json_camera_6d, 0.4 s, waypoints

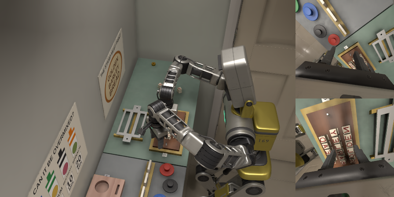R 90 119 1714, 2 70 71, -98 -14 16, 57. L 40 189 1508, 2 71 71, -46 -62 63, 57. Base. Camera 1382, -2 -70 -71
{"right": {"position": [0.090, 0.119, 1.714], "rotation": [-0.210, 0.700, -0.683, -0.978, -0.138, 0.159], "gripper": 0.057}, "left": {"position": [0.040, 0.189, 1.508], "rotation": [-0.888, 0.338, -0.311, -0.459, -0.623, 0.633], "gripper": 0.057}, "base": [0.000, 0.000, 0.000]}

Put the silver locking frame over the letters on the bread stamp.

{"right": {"position": [0.018, 0.068, 1.767], "rotation": [-0.213, 0.701, -0.680, -0.977, -0.142, 0.160], "gripper": 0.057}, "left": {"position": [-0.031, 0.186, 1.593], "rotation": [-0.620, 0.565, -0.544, -0.784, -0.433, 0.445], "gripper": 0.056}, "base": [0.000, 0.000, 0.000]}
